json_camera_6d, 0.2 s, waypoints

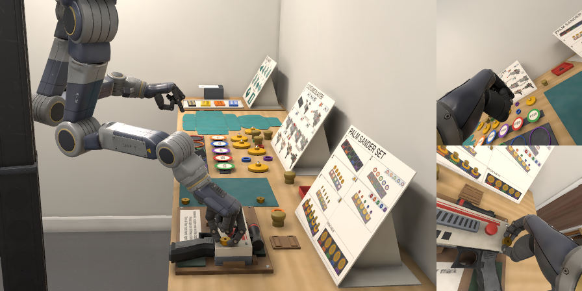R 14 214 1277, -2 96 27, 96 9 -25, 17, tips 17 31 124, 24 64 125, 5 63 124, -10 43 56, -22 42 51. L -127 -123 1886, 64 73 24, -77 62 14, 0, tips 21 -44 80, 17 -48 125, 6 -44 74, -10 -40 66, -22 -39 59. Base. Camera 614, 1 -96 -27
{"right": {"position": [0.014, 0.214, 1.277], "rotation": [0.264, -0.255, 0.930, 0.964, 0.086, -0.250], "gripper": 0.017, "thumb": [0.017, 0.031, 0.124], "index": [0.024, 0.064, 0.125], "middle": [0.005, 0.063, 0.124], "ring": [-0.010, 0.043, 0.056], "little": [-0.022, 0.042, 0.051]}, "left": {"position": [-0.127, -0.123, 1.886], "rotation": [0.047, 0.276, -0.960, -0.771, 0.622, 0.141], "gripper": 0.000, "thumb": [0.021, -0.044, 0.080], "index": [0.017, -0.048, 0.125], "middle": [0.006, -0.044, 0.074], "ring": [-0.010, -0.040, 0.066], "little": [-0.022, -0.039, 0.059]}, "base": [0.000, 0.000, 0.000]}

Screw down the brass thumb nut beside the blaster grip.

{"right": {"position": [0.015, 0.212, 1.277], "rotation": [0.271, -0.256, 0.928, 0.963, 0.084, -0.258], "gripper": 0.021, "thumb": [0.018, 0.028, 0.124], "index": [0.024, 0.067, 0.125], "middle": [0.005, 0.066, 0.124], "ring": [-0.010, 0.043, 0.056], "little": [-0.021, 0.042, 0.051]}, "left": {"position": [-0.127, -0.123, 1.886], "rotation": [0.047, 0.275, -0.960, -0.770, 0.622, 0.141], "gripper": 0.000, "thumb": [0.021, -0.044, 0.081], "index": [0.017, -0.048, 0.124], "middle": [0.006, -0.044, 0.075], "ring": [-0.010, -0.040, 0.066], "little": [-0.022, -0.039, 0.060]}, "base": [0.000, 0.000, 0.000]}
